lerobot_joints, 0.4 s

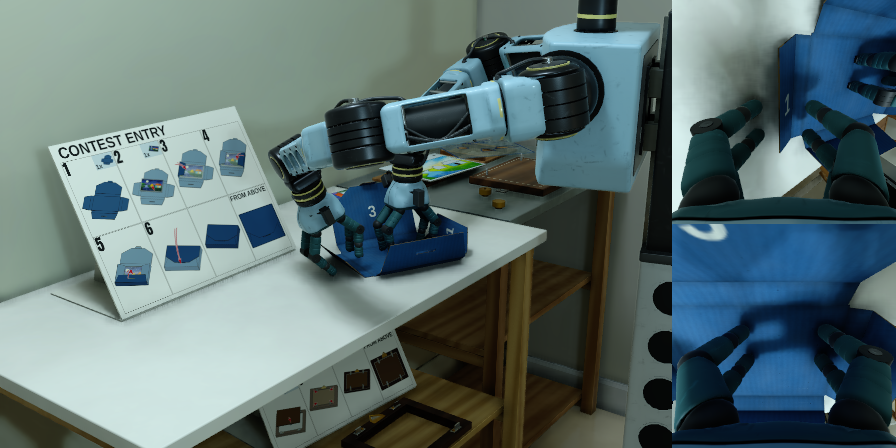R joints 85 35 -111 108 -102 69 26, 402 -104 794, 0 0 -100, -63 -78 0, 70, tips 18 -43 129, 19 43 129, -19 43 129, -19 -43 129. L joints 80 24 -102 72 -68 69 -89, 477 55 811, -26 -32 -91, -58 -70 41, 44, tips 19 30 131, 19 -30 131, -19 -31 131, -19 30 131. Torso joints 673. Base. Camera -155 1505 1394, 38 -87 -31, -92 -40 -1
{"right_j1.pos": 84.6, "right_j2.pos": 35.0, "right_j3.pos": -110.7, "right_j4.pos": 108.4, "right_j5.pos": -102.5, "right_j6.pos": 69.1, "right_j7.pos": 25.7, "right_grip.pos": 63, "right_thumb_x.pos": 18.4, "right_thumb_y.pos": -43.2, "right_thumb_z.pos": 129.4, "right_index_x.pos": 18.6, "right_index_y.pos": 42.9, "right_index_z.pos": 129.4, "right_middle_x.pos": -18.6, "right_middle_y.pos": 43.3, "right_middle_z.pos": 129.4, "right_ring_x.pos": -18.6, "right_ring_y.pos": -42.9, "right_ring_z.pos": 129.4, "left_j1.pos": 79.9, "left_j2.pos": 24.5, "left_j3.pos": -102.2, "left_j4.pos": 72.3, "left_j5.pos": -68.4, "left_j6.pos": 69.4, "left_j7.pos": -89.0, "left_grip.pos": 40, "left_thumb_x.pos": 18.5, "left_thumb_y.pos": 30.0, "left_thumb_z.pos": 131.2, "left_index_x.pos": 18.6, "left_index_y.pos": -30.4, "left_index_z.pos": 131.2, "left_middle_x.pos": -18.6, "left_middle_y.pos": -30.7, "left_middle_z.pos": 131.4, "left_ring_x.pos": -18.6, "left_ring_y.pos": 29.6, "left_ring_z.pos": 131.1, "t1.pos": 672.9, "forward.pos": 0.0, "left.pos": 0.0, "turn_left.pos": 0.0}

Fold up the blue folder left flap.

{"right_j1.pos": 83.8, "right_j2.pos": 34.6, "right_j3.pos": -111.2, "right_j4.pos": 107.5, "right_j5.pos": -103.0, "right_j6.pos": 68.4, "right_j7.pos": 25.6, "right_grip.pos": 60, "right_thumb_x.pos": 18.0, "right_thumb_y.pos": -42.8, "right_thumb_z.pos": 129.5, "right_index_x.pos": 18.6, "right_index_y.pos": 41.3, "right_index_z.pos": 130.1, "right_middle_x.pos": -18.6, "right_middle_y.pos": 40.3, "right_middle_z.pos": 130.3, "right_ring_x.pos": -18.6, "right_ring_y.pos": -41.0, "right_ring_z.pos": 130.0, "left_j1.pos": 79.3, "left_j2.pos": 28.1, "left_j3.pos": -102.5, "left_j4.pos": 82.3, "left_j5.pos": -69.4, "left_j6.pos": 65.9, "left_j7.pos": -83.6, "left_grip.pos": 40, "left_thumb_x.pos": 18.5, "left_thumb_y.pos": 30.1, "left_thumb_z.pos": 131.2, "left_index_x.pos": 18.6, "left_index_y.pos": -30.5, "left_index_z.pos": 131.2, "left_middle_x.pos": -18.6, "left_middle_y.pos": -30.0, "left_middle_z.pos": 131.3, "left_ring_x.pos": -18.6, "left_ring_y.pos": 29.8, "left_ring_z.pos": 131.1, "t1.pos": 672.1, "forward.pos": 0.0, "left.pos": 0.1, "turn_left.pos": 0.0}
